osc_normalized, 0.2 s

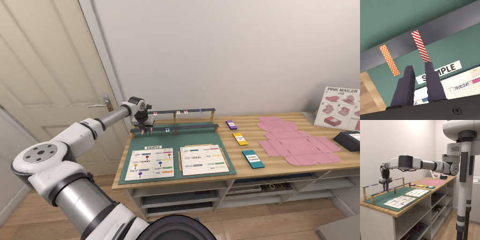R 811 158 951, 18 -5 -98, -16 -99 2, 17. Base. Camera 255 -6 1476, 78 -5 -63, -7 -100 0

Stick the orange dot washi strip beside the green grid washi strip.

[0.074, 0.162, -0.002, 0.002, -0.026, 0.184, 0.69, 0.000, 0.000, 0.000]
